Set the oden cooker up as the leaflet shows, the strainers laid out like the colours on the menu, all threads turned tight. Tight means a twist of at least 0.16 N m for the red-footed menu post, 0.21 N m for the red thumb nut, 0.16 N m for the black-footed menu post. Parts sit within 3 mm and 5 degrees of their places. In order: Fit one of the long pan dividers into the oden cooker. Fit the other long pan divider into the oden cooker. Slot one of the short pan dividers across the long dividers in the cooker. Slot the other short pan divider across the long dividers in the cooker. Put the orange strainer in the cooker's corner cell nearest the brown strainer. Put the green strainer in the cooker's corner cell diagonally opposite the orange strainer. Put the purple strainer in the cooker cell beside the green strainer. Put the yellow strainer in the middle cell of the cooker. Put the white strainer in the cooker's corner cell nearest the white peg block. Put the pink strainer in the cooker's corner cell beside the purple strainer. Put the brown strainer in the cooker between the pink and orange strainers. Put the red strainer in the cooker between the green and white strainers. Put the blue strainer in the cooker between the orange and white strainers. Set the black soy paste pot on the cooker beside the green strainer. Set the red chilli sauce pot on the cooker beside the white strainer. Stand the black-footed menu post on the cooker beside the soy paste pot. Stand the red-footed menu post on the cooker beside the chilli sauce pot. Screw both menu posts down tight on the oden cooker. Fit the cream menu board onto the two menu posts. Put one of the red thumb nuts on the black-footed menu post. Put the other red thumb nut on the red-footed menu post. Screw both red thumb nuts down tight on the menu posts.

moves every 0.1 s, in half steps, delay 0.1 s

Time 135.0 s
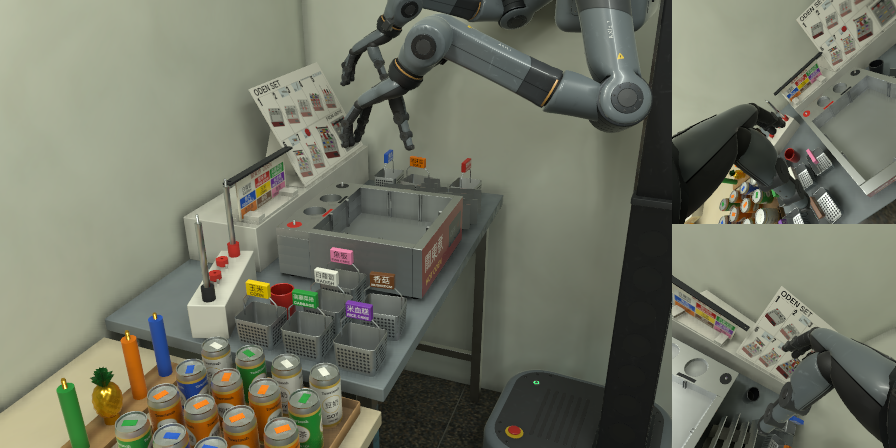C524 R511585668500600500413500550096t517487622i529606624m506607625r482607621e612548701 L514590555500600500587500451096t517513622i529394624m506393625r482393621e616572532

hold
R500482500e494484510 L498480504
R500452500e484458524 L492450508
R500420500e476432534 L474428526
R500400500e472412536 L454420548
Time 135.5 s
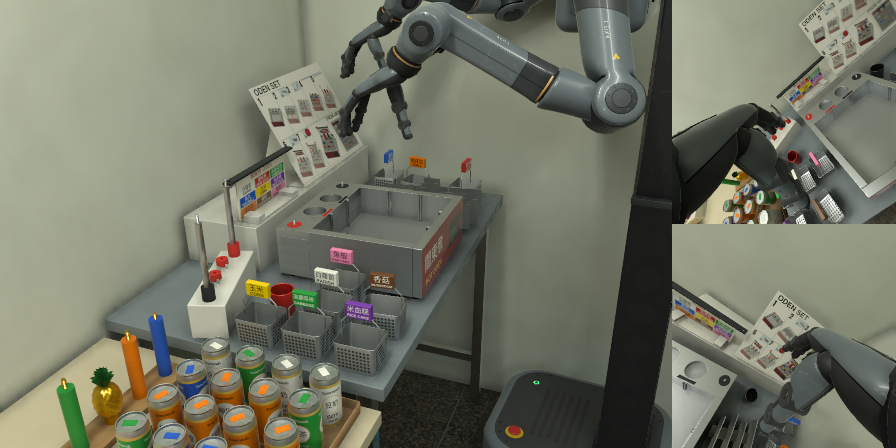C524 R512575668500600501413500550096t517487622i529606623m506607625r482607621e609539705 L511581558500600500587500451096t517513622i529394624m506393625r482393621e609572531

R498390500e474404532 L440416562
R500506502 L506512494
hold
R508496498500500502500 L524518482
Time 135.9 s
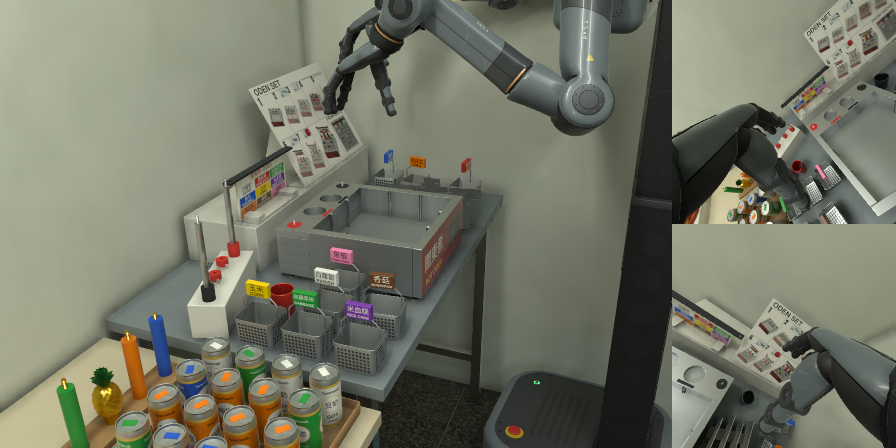C524 R510572669501600500413500550096t517487622i529606623m506607625r482607621e607536706 L508578560501600500587499451096t517513622i529394623m506393625r482393621e605572530

hold
hold
hold
B500500503
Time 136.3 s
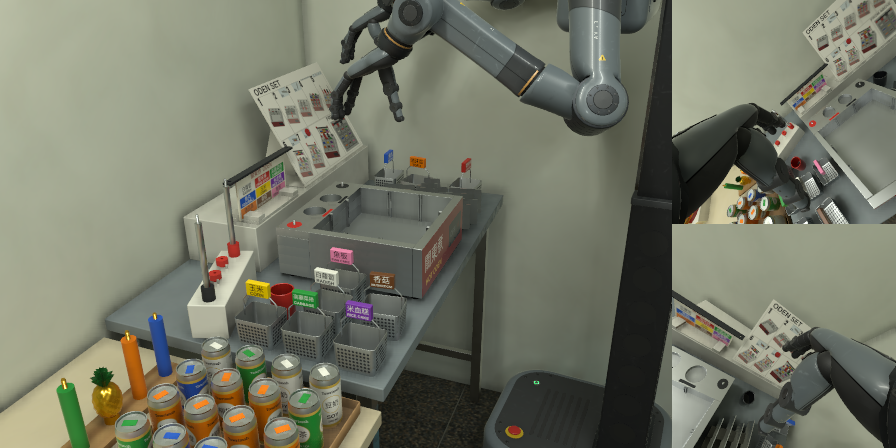C524 R511571668499600501413499550096t517487622i529606623m506607625r482607621e608536706 L509577560500600500587500451096t517513622i529394623m506393625r482393621e605572530

B499500510
B498500518
B498500526
R502498494 L502500494 B497500533
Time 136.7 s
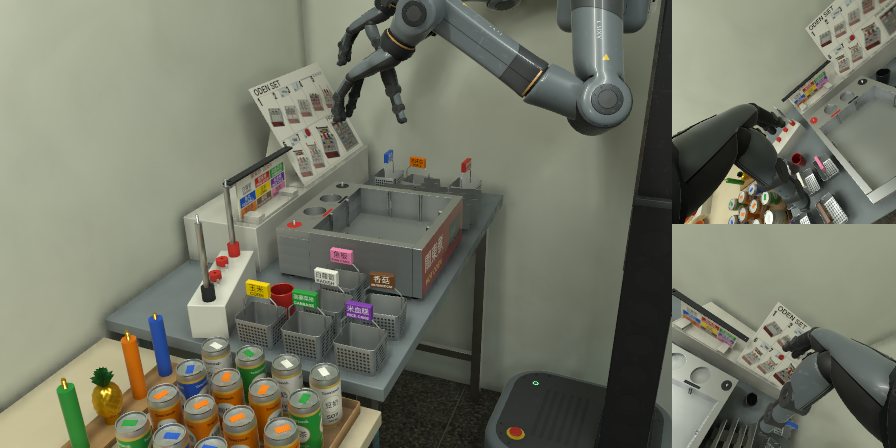C524 R509571662499600500411499546096t517487622i529606623m506607625r482607621e604536704 L512577554500600500589500455096t517513622i529394623m506393625r482393621e609572528

R498500496 B496500540
R498500498 B496500545
L502500500 B495500551
B494500556
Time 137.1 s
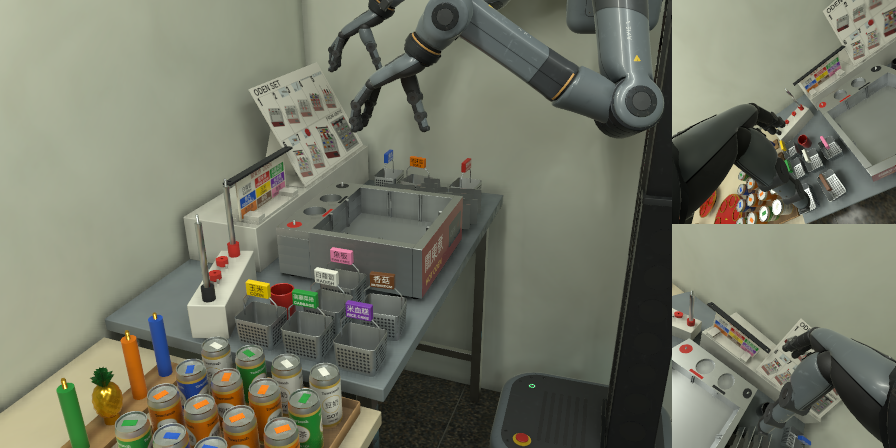C524 R504571641499600500406499534096t517487622i529606623m506607625r482607621e592536696 L521578534500600500594500467096t517513622i529394623m506393625r482393621e621572523

R502498498 L504498498 B494500563
B494500568
B493500571
B492499575
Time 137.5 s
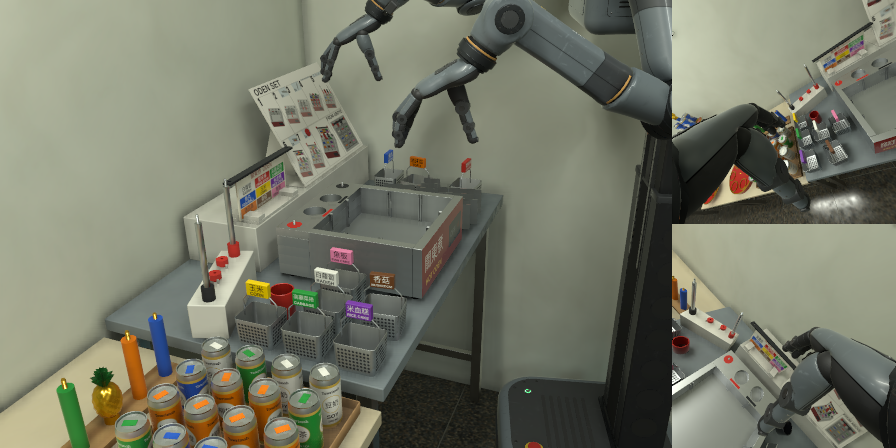C524 R502571610499600500401499514096t517487622i529606623m506607625r482607621e577536682 L540578509500600500599500487096t517513622i529394623m506393625r482393621e640572518

L500500500 B492499579
B492499581
B492499582
B492499583
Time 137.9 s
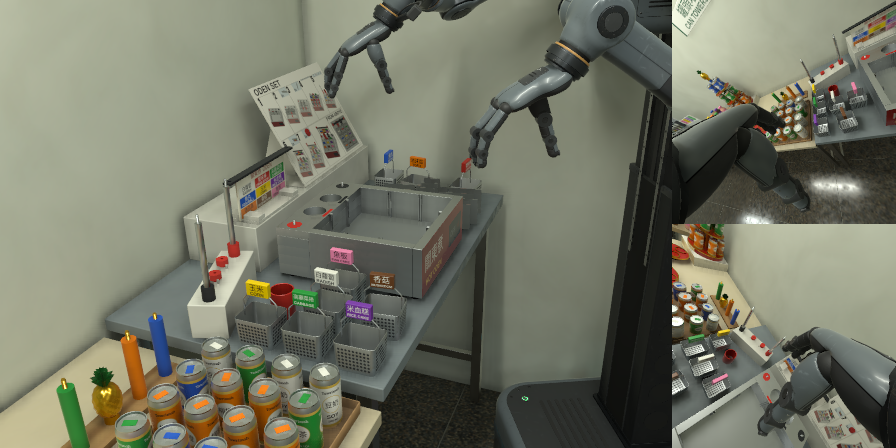C524 R508571574499600500401499490096t517487622i529606623m506607625r482607621e564536661 L570578485500600500599500511096t517513622i529394623m506393625r482393621e665572517

L502500500 B492499585
R500500500 B492499584
B492499582
B492499580
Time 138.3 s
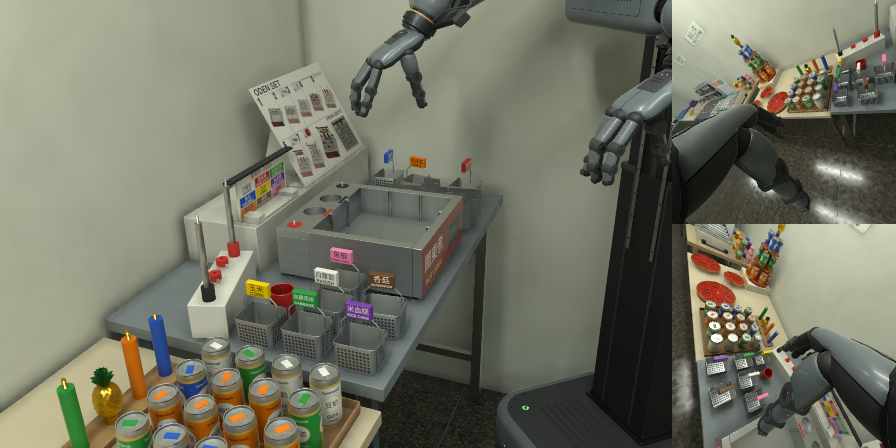C524 R524571538499600500406499465096t517487622i529606623m506607625r482607621e555536636 L606578467500600500593500536096t517513622i529394623m506393625r482393621e689572523

L500498502 B492499578
B493499576
B493499571
B494499567
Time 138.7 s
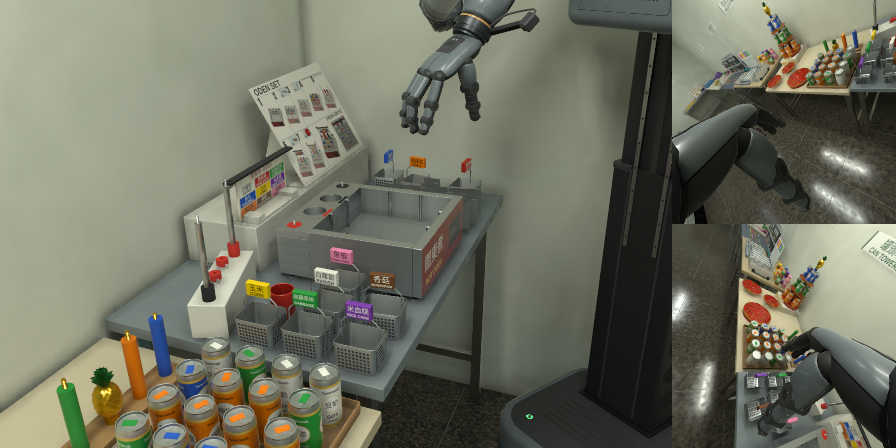C524 R546571509499600500417499444096t517487622i529606623m506607625r482607621e553536612 L642578460500600500583500556096t517513622i529394623m506393625r482393621e710572533

R500500502 B494499562
L498500502 B495499557
B495499551
R498500502 B496499545
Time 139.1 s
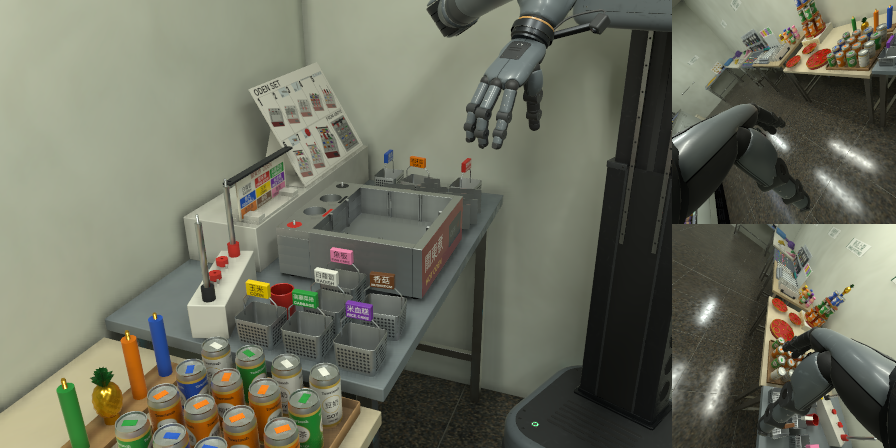C524 R566571491499600500428499430096t517487622i529606623m506607625r482607621e556536594 L670578460500600500571500570096t517513622i529394623m506393625r482393621e724572544

B496499539
B497499532
R498500502 L496498500 B498499525
B498499518
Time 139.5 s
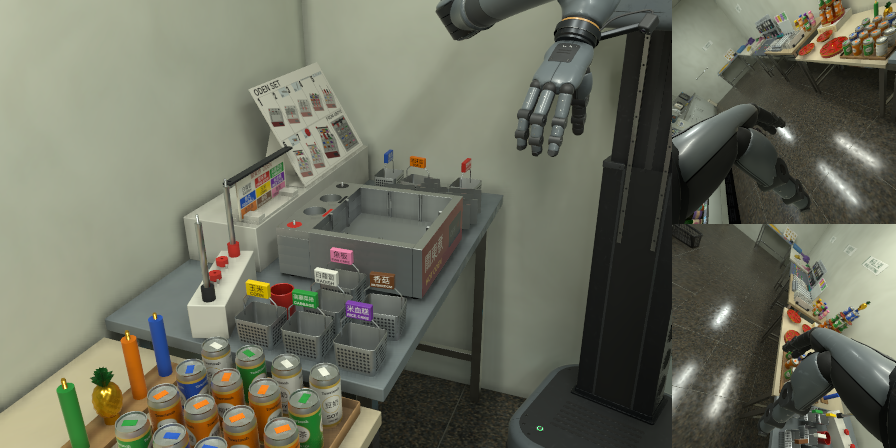C524 R579571483499600500436499423096t517487622i529606623m506607625r482607621e558536584 L686578462500600500564500577096t517513622i529394623m506393625r482393621e731572552

R496500502 L496500500 B499499511
hold
B506499502
B516500505
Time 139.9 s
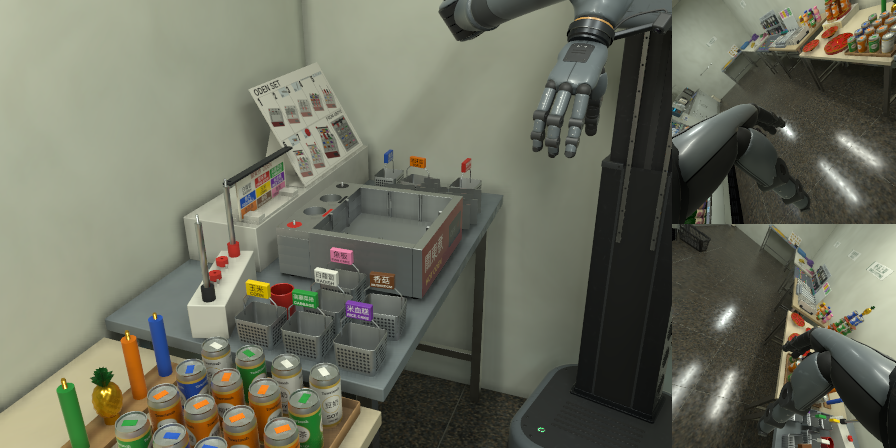C524 R581571482499600499437499422096t517487622i529606623m506607625r482607621e558536582 L688577462500600500562500578096t517513622i529394623m506393625r482393621e731572552

R496502496 B527500510
B536500515
B544501519
B551501521
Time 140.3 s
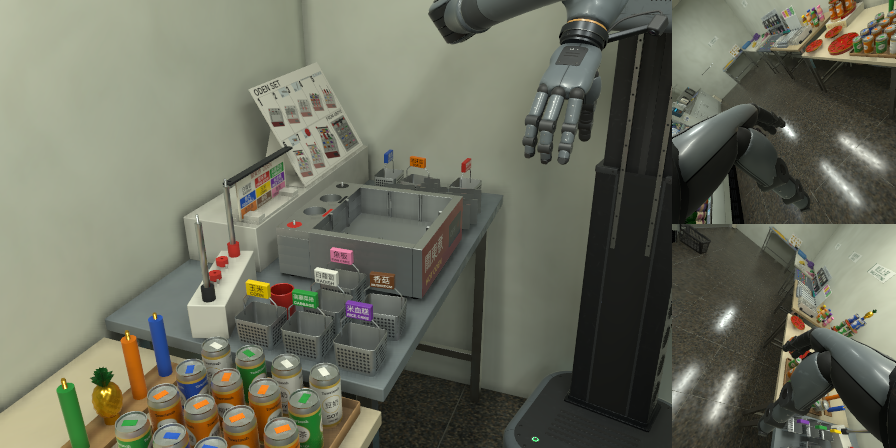C524 R575571468499600499439499421096t517487622i529606623m506607625r482607621e549536568 L682577451500600500560500580096t517513622i529394623m506393625r482393621e723572542

B557501522
B561502522
B563502523
B564502521
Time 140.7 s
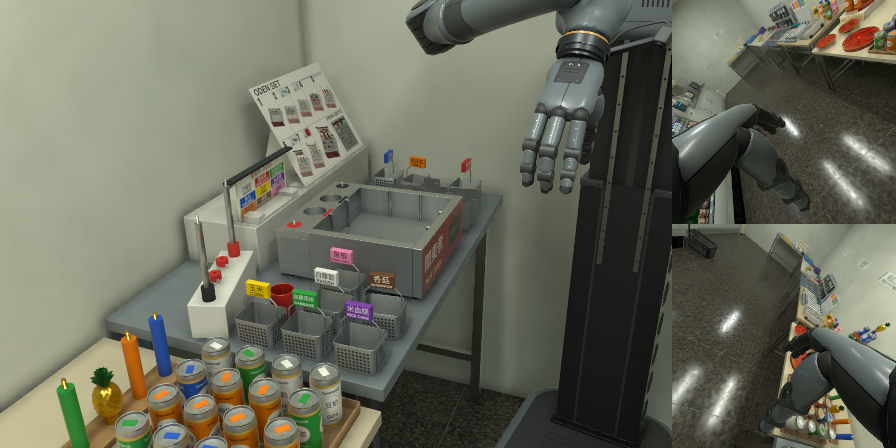C524 R567571442499600499444499417096t517487622i529606623m506607625r482607621e536536540 L675577432500600500555500583096t517513622i529394623m506393625r482393621e711572525

B563502519
B560502519
B556502517
B549502514
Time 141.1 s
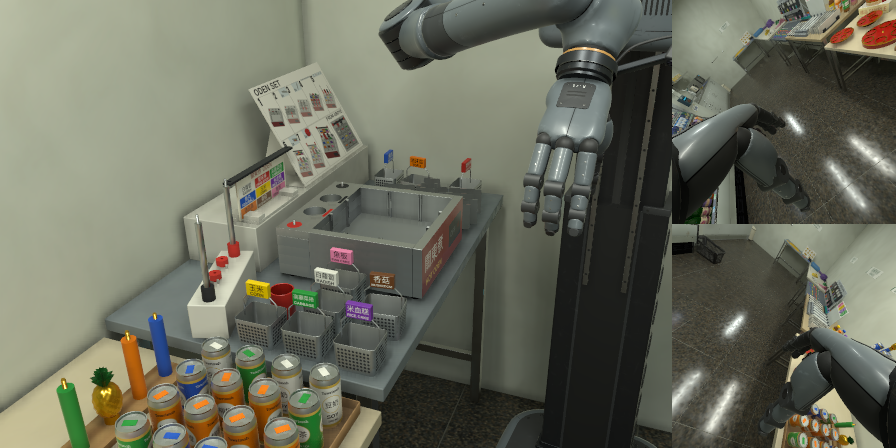C524 R559572415500600500449500414096t517487622i529606623m506607625r482607621e523536512 L668578410500600500551499586096t517513622i529394623m506393625r482393621e699572506

B541502511
B533501508
B524501504
B513501502
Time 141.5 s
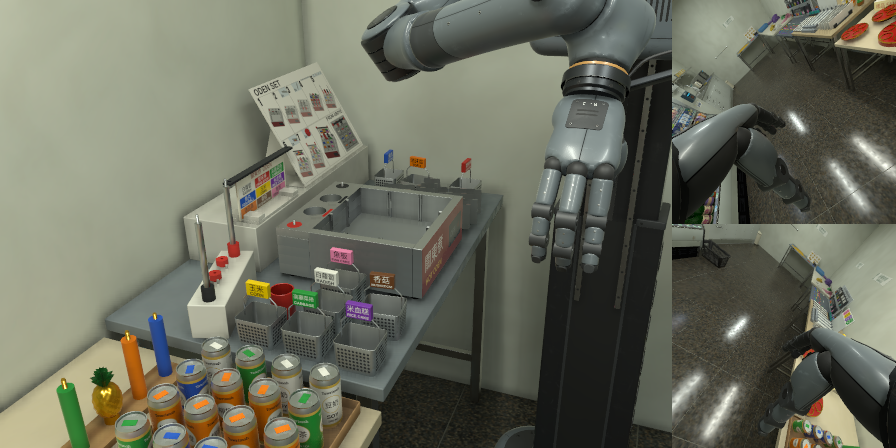C524 R556572399500600500451500413096t517487622i529606623m506607625r482607621e517536496 L664578398500600500548499588096t517513622i529394623m506393625r482393621e693572495

B504501499
B500501494
B499501487
B498501480
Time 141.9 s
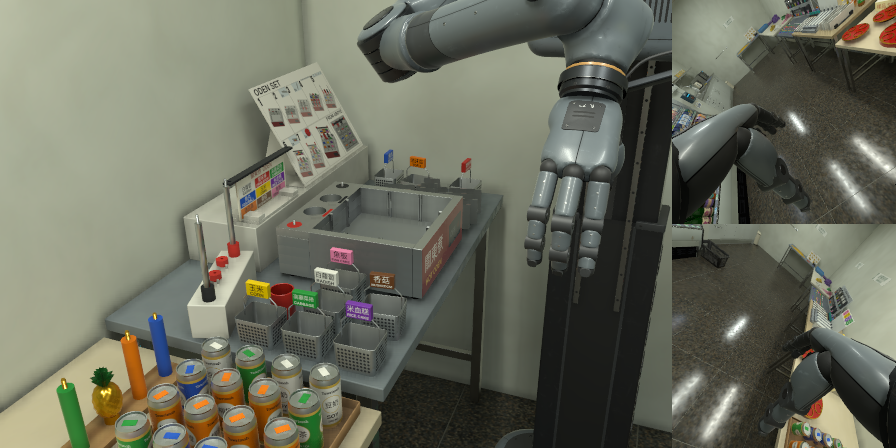C524 R554571400499600499450499413096t517487622i529606623m506607625r482607621e516536496 L663577398500600500549500587096t517513622i529394623m506393625r482393621e692572493

R494502498 B498501473
L494500496 B498501467
B498501460
L498498502 B497501454
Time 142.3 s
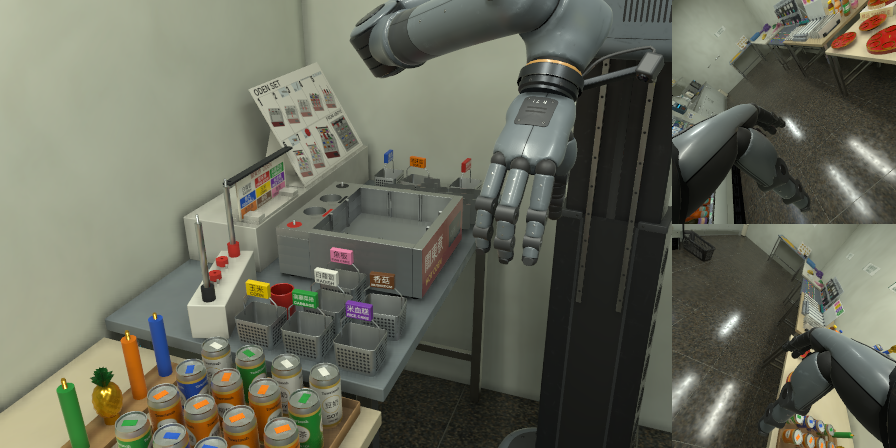C524 R541571408499600500442499419096t517487622i529606623m506607625r482607621e513536508 L648578394500600500558500582096t517513622i529394623m506393625r482393621e687572487

B497501449
R500498504 B496501444
L498500502 B496501439
B496501435
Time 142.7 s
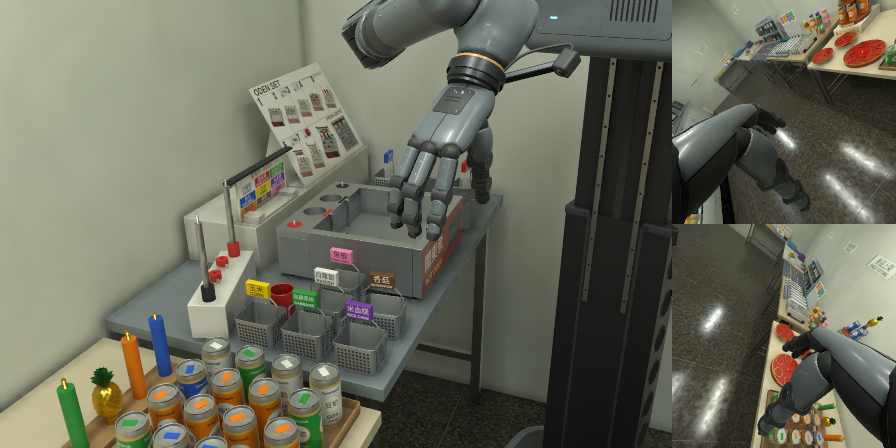C524 R521571425499600500429499430096t517487622i529606623m506607625r482607621e510536528 L625577393500600500571500571096t517513622i529394623m506393625r482393621e679572477

L498500500 B496501430
B496502426
B496502424
B495502422
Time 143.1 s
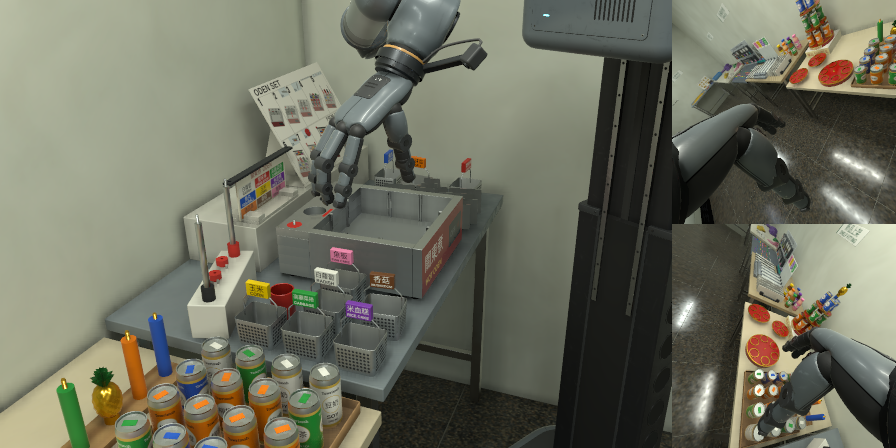C524 R499571451499600500415499448096t517487622i529606623m506607625r482607621e512536554 L593578397500600500585500553096t517513622i529394623m506393625r482393621e665572467

B495502419
B495502418
R500500502 B495502419
R500500502 B495502418
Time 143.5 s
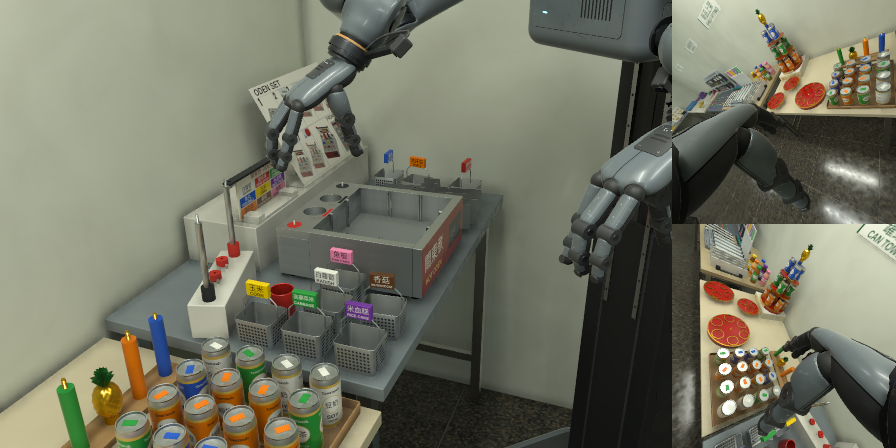C524 R483571486499600500404499471096t517487622i529606623m506607625r482607621e521536582 L560578410500600500595500530096t517513622i529394623m506393625r482393621e648572459

B496502419
B496502419
B496502420
B496502423
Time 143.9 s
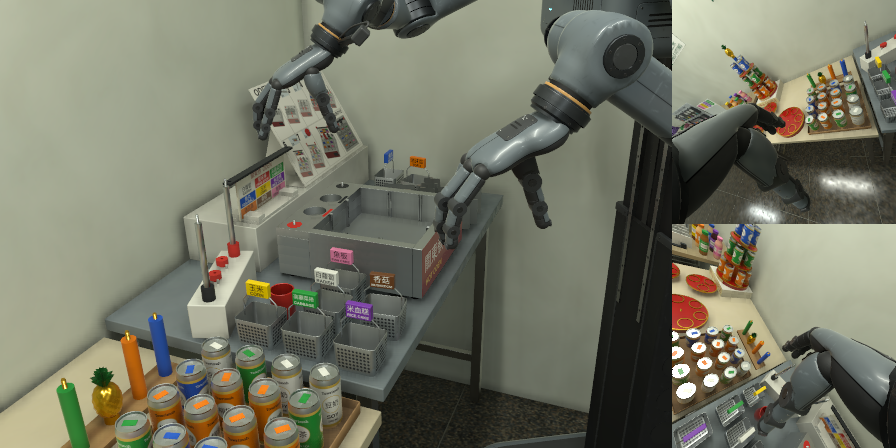C524 R476571523499600500400499496096t517487622i529606623m506607625r482607621e537536607 L532578430500600500600500505096t517513622i529394623m506393625r482393621e629572457

B497502426
B497502430
B497502433
R500500498 B497502438
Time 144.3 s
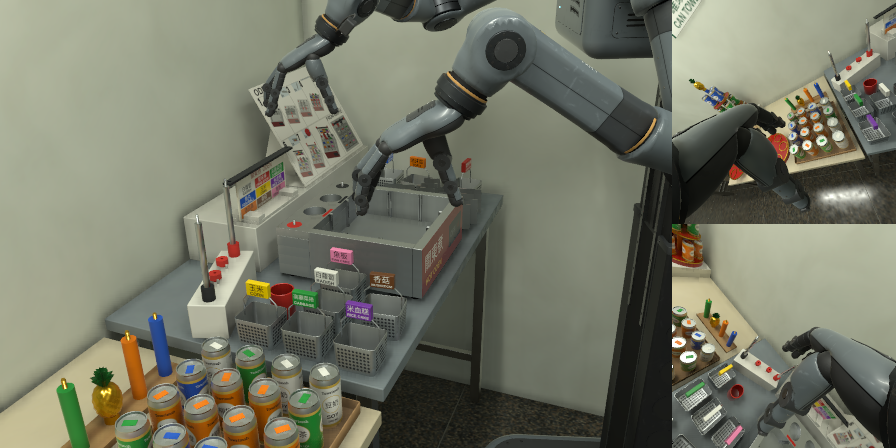C524 R478571556499600500402499518096t517487622i529606623m506607625r482607621e556536625 L512578453500600500599500483096t517513622i529394623m506393625r482393621e612572458

B498502444
B498502448
R500498498 B498502454
B499502460
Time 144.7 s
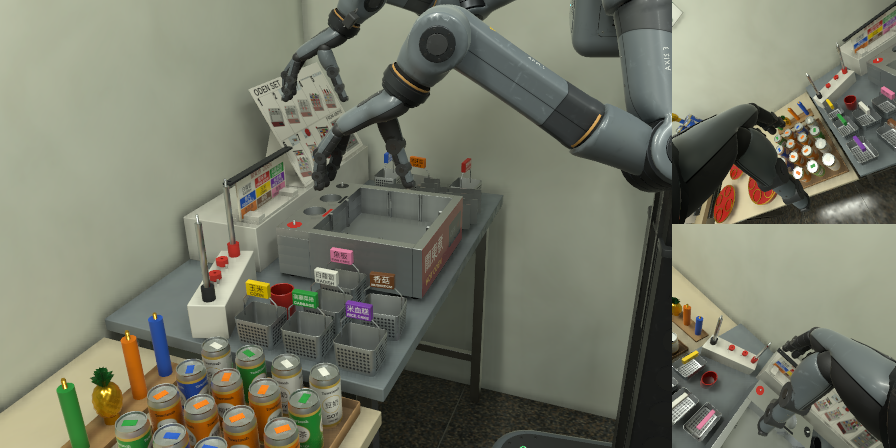C524 R484571580499600500406499533096t517487622i529606623m506607625r482607621e571536635 L501577473500600500595500468096t517513622i529394623m506393625r482393621e601572461

R500500498 L502500498 B499502466
B499502471
R500500498 L500500498 B500502478
B500502486
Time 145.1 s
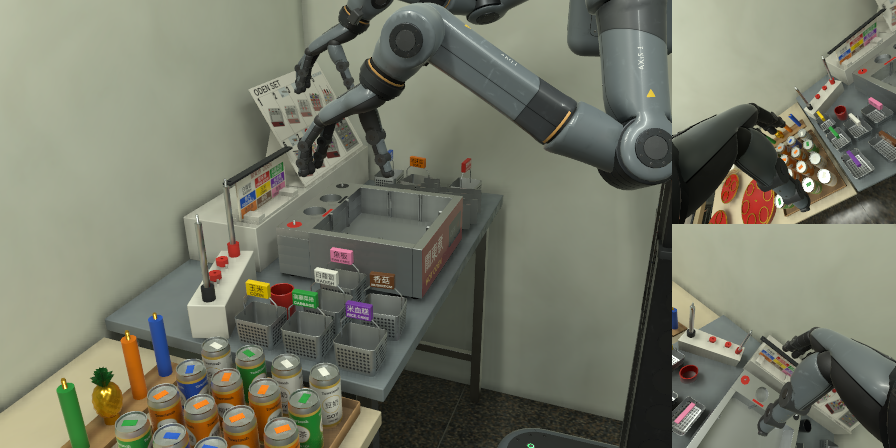C524 R488571592499600500409499541096t517487622i529606623m506607625r482607621e580536639 L497577484500600500592500460096t517513622i529394623m506393625r482393621e595572464

R500500496 L500500498 B500502493
hold
hold
hold
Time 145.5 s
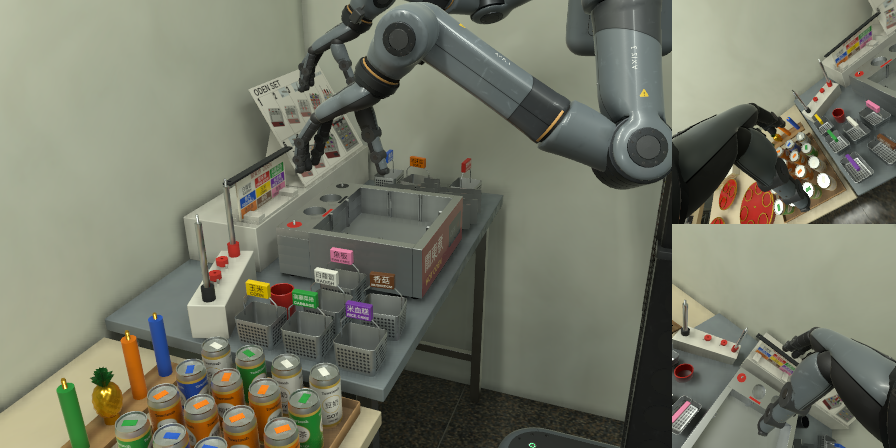C524 R489571593499600500409499542096t517487622i529606623m506607625r482607621e581536640 L496577485500600500591500459096t517513622i529394623m506393625r482393621e594572464

hold
hold
B500500500
R500508500e500510500 L500508500e500510500
R500522500e500522500 L500522500e500522500
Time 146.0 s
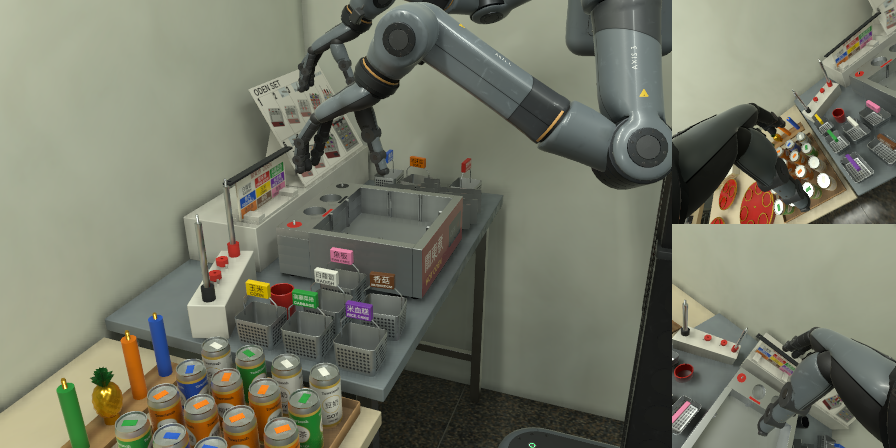C524 R489571593499600501409499542096t517487622i529606623m506607625r482607621e581537640 L496578485500600500591500459096t517513622i529394623m506393625r482393621e594573464

R500536500e500534500 L500536500e500534500
R500546500e502542500 L500546500e504540500
R500552500e502544500 L500550500e506542502
R500546500e500542500 L500546500e502542502
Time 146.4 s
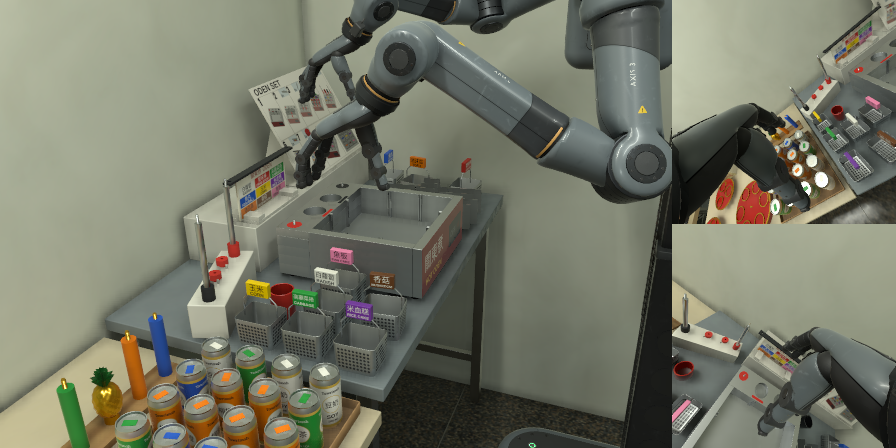C524 R489580593499600501409499542096t517487622i529606623m506607625r482607621e582545639 L496586485500600500591500459096t517513622i529394623m506393625r482393621e595581464

R500542500e500542500 L500542500e500542500
R502540500e500542500 L500540500e500542500
R502540500e500540500 L500538500e500540500
R500538502e500540500 L500538500e500540500
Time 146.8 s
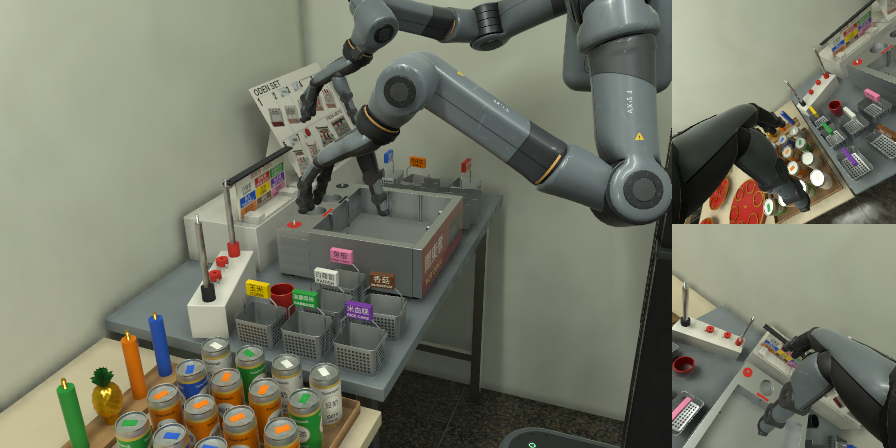C524 R489590593499600501409499542096t517487622i529606623m506607625r482607621e582555640 L496596485500600500591500459096t517513622i529394623m506393625r482393621e595590465

R500538502e500540500 L500538500e500540500
R500540500e500540500 L500538500e500540500
R500538500e500538500 L502538500e500540500
R500538500e500538500 L502540500e500540500
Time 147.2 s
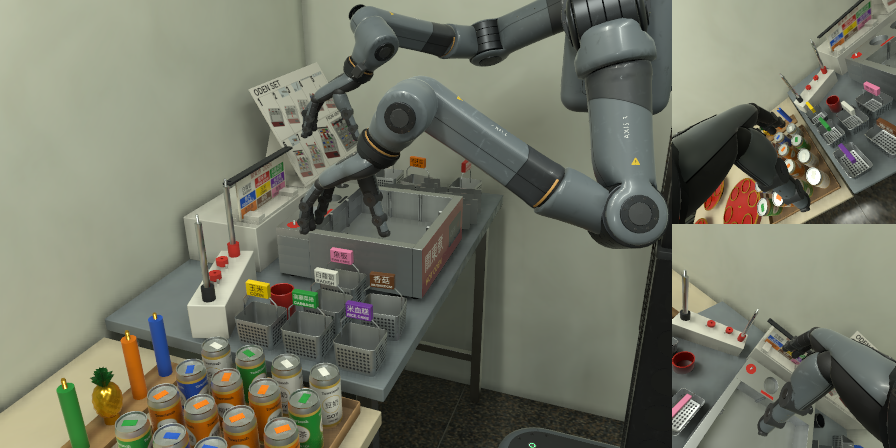C524 R489599593499600501409499542096t517487622i529606623m506607625r482607621e582563640 L496605485500600500591500459096t517513622i529394623m506393625r482393621e595599465

R500536500e500540500 L500538500e498540498
R500530500e498538500 L500530502e494540496
R500516500e498526500 L500516500e494528498
L500504500
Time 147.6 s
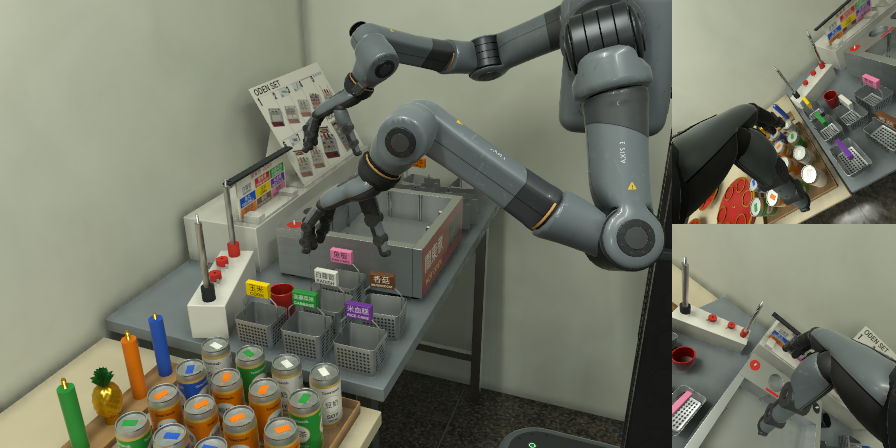C524 R489606593499600501409499542096t517487622i529606623m506607625r482607621e581571640 L496612485500600500591500459096t517513622i529394623m506393625r482393621e594607464

hold
hold
hold
hold
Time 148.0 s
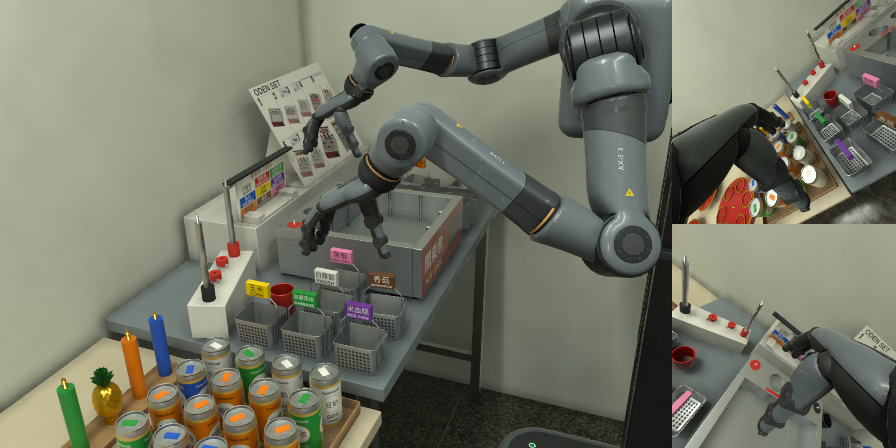C524 R489606593499600501409499542096t517487622i529606623m506607625r482607621e581571640 L496612485500600500591500459096t517513622i529394623m506393625r482393621e594607464

R500502500
Rr501494501
Rr503467498
Rr505439475
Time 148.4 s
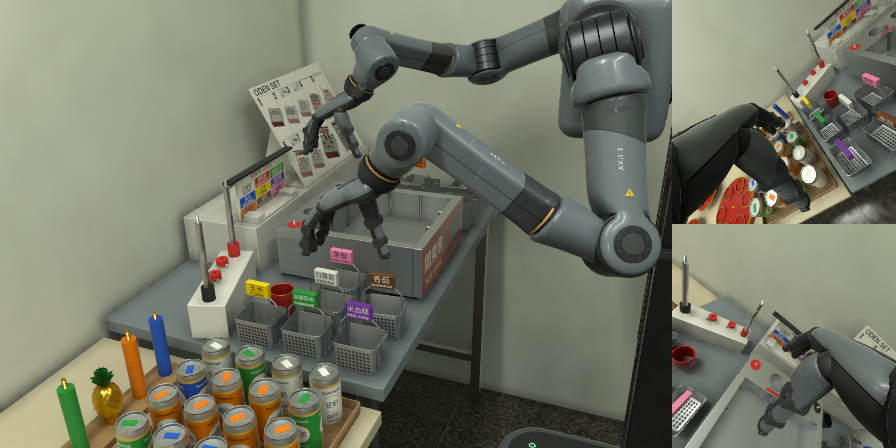C524 R489606593499600501409499542096t517487622i529606623m506607625r483594622e581571640 L496612485500600500591500459096t517513622i529394623m506393625r482393621e594607464

Rr504446454
Rr502472452
Rr500493474
hold
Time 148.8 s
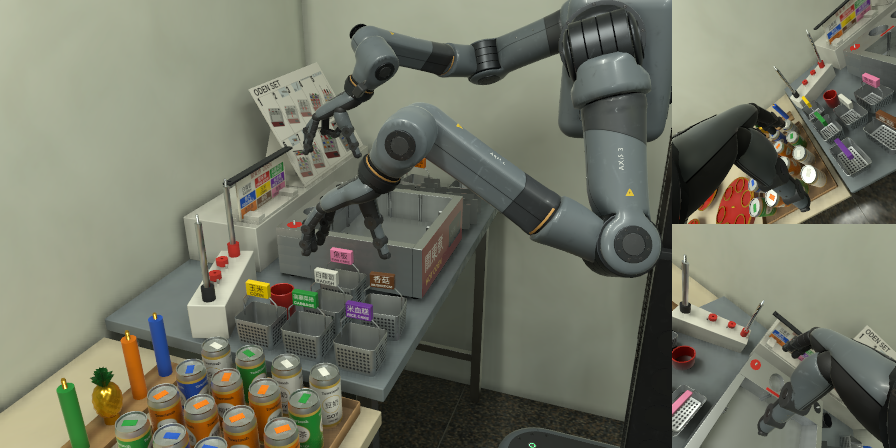C524 R489606593499600501409499542096t517487622i529606623m506607625r487540571e581571640 L496612485500600500591500459096t517513622i529394623m506393625r482393621e594607464

Rr500500495
R500486500e496486506
R500458500e488460512
R500430500
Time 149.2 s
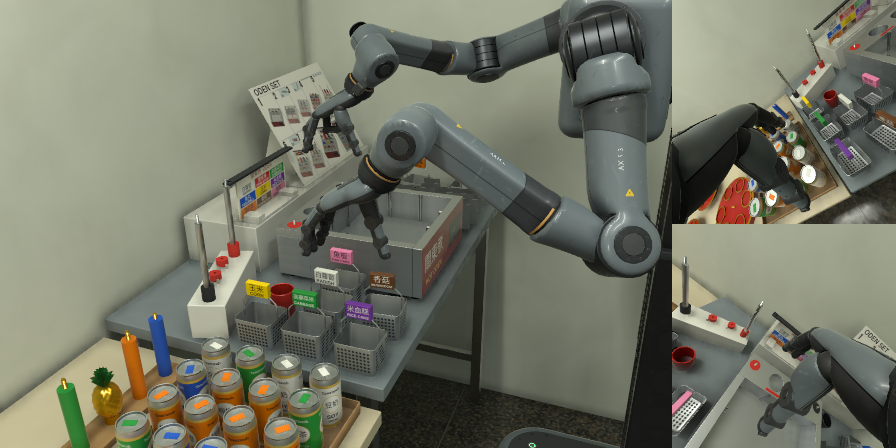C524 R489602593499600501409499542096t517487622i529606623m506607625r487540567e580567641 L496612485500600500591500459096t517513622i529394623m506393625r482393621e594607464

R502414498
R500406498
R500402500
R500410500
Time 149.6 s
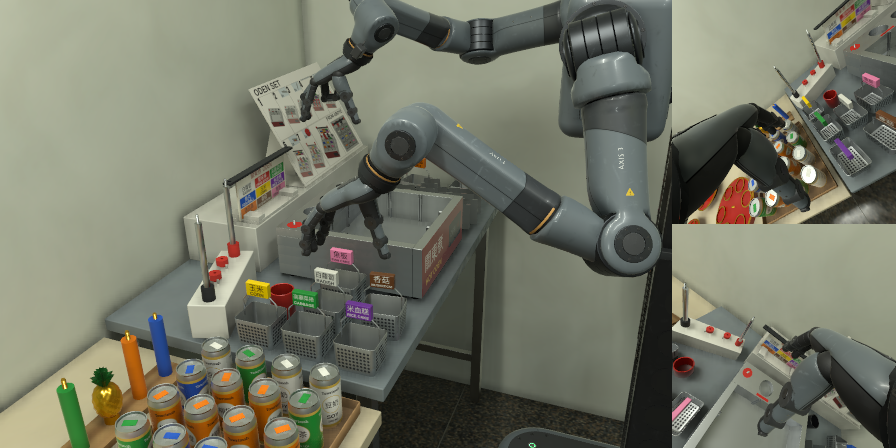C524 R489582593499600501409499542096t517487622i529606623m506607625r487540566e577557642 L496612485500600500591500459096t517513622i529394623m506393625r482393621e594607464

R500424500e488448502
R500450500
R500476502
hold
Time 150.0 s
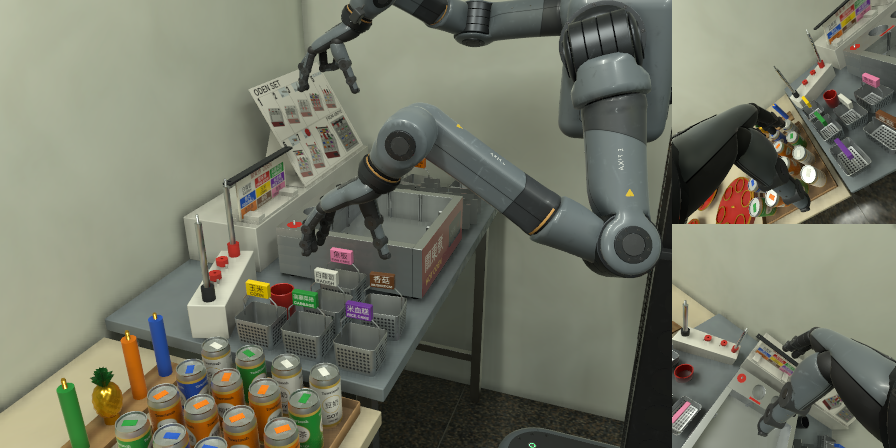C524 R489570593499600501409499542096t517487622i529606623m506607625r487540566e575549642 L496612485500600500591500459096t517513622i529394623m506393625r482393621e594607464

hold
hold
R500502498
R500502494498500502500
R500502490492500502500
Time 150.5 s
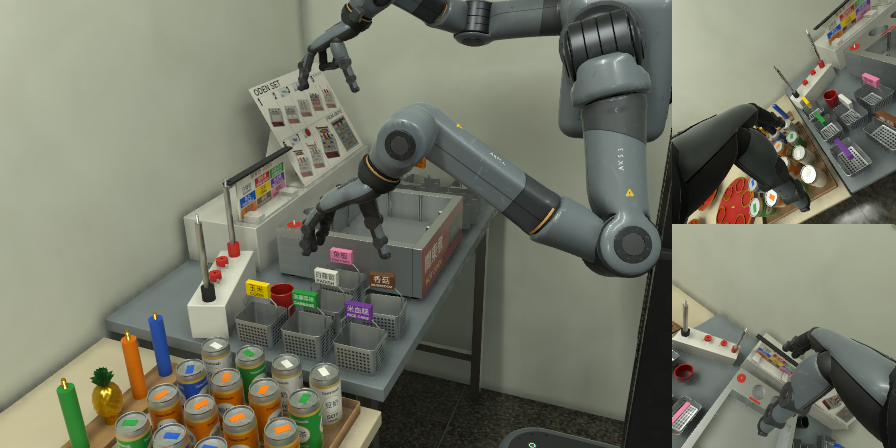C524 R489571593499600500409499542096t517487622i529606623m506607625r487540566e575549642 L496612485500600500591500459096t517513622i529394623m506393625r482393621e594607464

R500502484486502502500e502502502
R498504478482504504500e502496504
R498504470478504506500e504498506
R500504462470506504500e504506504
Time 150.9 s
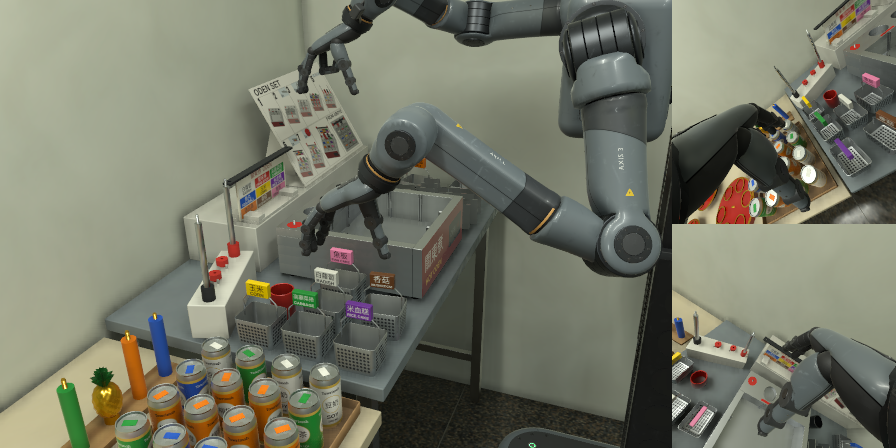C524 R488572587496599487410502544096t517487622i529606623m506607625r487540566e575549643 L496612485500600500591500459096t517513622i529394623m506393625r482393621e594607464

R500502456464508504500e506508506
R500500450458510504500e506502508
R504498446450512502500e508504510
R506494442444514498500e510510510
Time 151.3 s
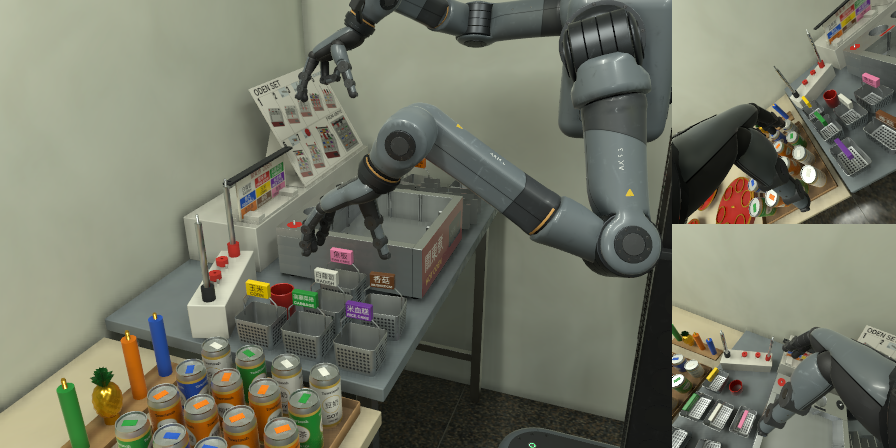C524 R489571575491590457414515548096t517487622i529606623m506607625r487540566e577550644 L496612485500600500591500459096t517513622i529394623m506393625r482393621e594607464

R508486438438518496500e510510510
R510478438432520492500e510504512
R510472440426524486500e512510512
R508464446422526480500e512508512
